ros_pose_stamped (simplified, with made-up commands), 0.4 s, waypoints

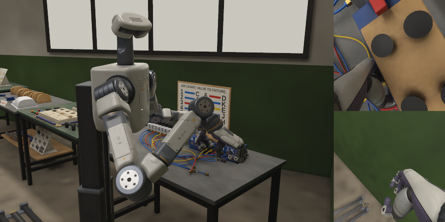R 500 -256 317, 0 0 -100, 100 0 0, 16, tips 17 25 106, 17 69 108, 6 44 74, -10 41 66, -22 40 60. L 373 639 35, 59 -29 -76, 69 -32 65, 16, tips 16 -25 106, 17 -69 107, 6 -44 73, -10 -41 63, -22 -39 57. Base. Camera 479 -1259 728, -19 96 -22, 98 20 0
right_pose: {position: {x: 0.4996, y: -0.2564, z: 0.3167}, orientation: {x: 0.708, y: 0.706, z: -0.001, w: 0.001}}
right_gripper: {position: 0.0159}
right_thumb: {thumb_x: 0.0168, thumb_y: 0.0254, thumb_z: 0.1064}
right_index: {index_x: 0.0174, index_y: 0.0687, index_z: 0.1080}
right_middle: {middle_x: 0.0059, middle_y: 0.0437, middle_z: 0.0744}
right_ring: {ring_x: -0.0098, ring_y: 0.0406, ring_z: 0.0660}
right_little: {little_x: -0.0217, little_y: 0.0395, little_z: 0.0596}
left_pose: {position: {x: 0.3726, y: 0.6386, z: 0.0354}, orientation: {x: 0.792, y: 0.501, z: 0.183, w: 0.297}}
left_gripper: {position: 0.0164}
left_thumb: {thumb_x: 0.0165, thumb_y: -0.0252, thumb_z: 0.1061}
left_index: {index_x: 0.0170, index_y: -0.0694, index_z: 0.1071}
left_middle: {middle_x: 0.0059, middle_y: -0.0438, middle_z: 0.0726}
left_ring: {ring_x: -0.0101, ring_y: -0.0405, ring_z: 0.0625}
left_little: {little_x: -0.0217, little_y: -0.0393, little_z: 0.0567}
base: {forward: 0.0000, left: 0.0000, turn_left: 0.000}

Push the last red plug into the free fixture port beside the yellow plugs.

right_pose: {position: {x: 0.4997, y: -0.2565, z: 0.3169}, orientation: {x: 0.708, y: 0.706, z: -0.001, w: 0.001}}
right_gripper: {position: 0.0161}
right_thumb: {thumb_x: 0.0169, thumb_y: 0.0246, thumb_z: 0.1064}
right_index: {index_x: 0.0166, index_y: 0.0687, index_z: 0.1080}
right_middle: {middle_x: 0.0059, middle_y: 0.0438, middle_z: 0.0745}
right_ring: {ring_x: -0.0099, ring_y: 0.0406, ring_z: 0.0655}
right_little: {little_x: -0.0216, little_y: 0.0395, little_z: 0.0596}
left_pose: {position: {x: 0.3511, y: 0.6305, z: 0.0607}, orientation: {x: 0.830, y: 0.436, z: 0.182, w: 0.297}}
left_gripper: {position: 0.0161}
left_thumb: {thumb_x: 0.0166, thumb_y: -0.0252, thumb_z: 0.1059}
left_index: {index_x: 0.0169, index_y: -0.0692, index_z: 0.1071}
left_middle: {middle_x: 0.0060, middle_y: -0.0438, middle_z: 0.0741}
left_ring: {ring_x: -0.0101, ring_y: -0.0404, ring_z: 0.0652}
left_little: {little_x: -0.0207, little_y: -0.0394, little_z: 0.0597}
